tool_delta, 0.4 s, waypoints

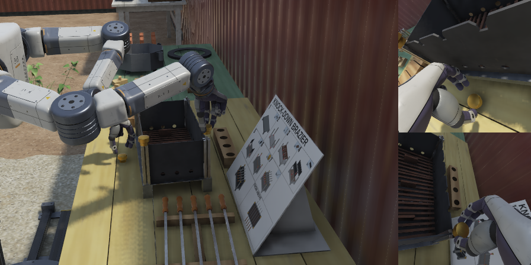R 13 521 1265, 0 100 0, 39 0 92, 23, tips 15 27 124, 24 65 125, 6 65 125, -10 43 56, -22 41 51. L -271 678 1465, 0 100 0, -62 0 -79, 46, tips 15 -16 124, 24 -77 125, 6 -78 126, -10 -40 66, -21 -39 59. Base. Camera 732, -1 39 92, 100 2 0

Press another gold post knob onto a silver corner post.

R501499510500500500485t503531488i498484495m499485494r500501499l501499500 L500500500500500500501t500501500i500500500m500500500r500500500l500500500 B500500500
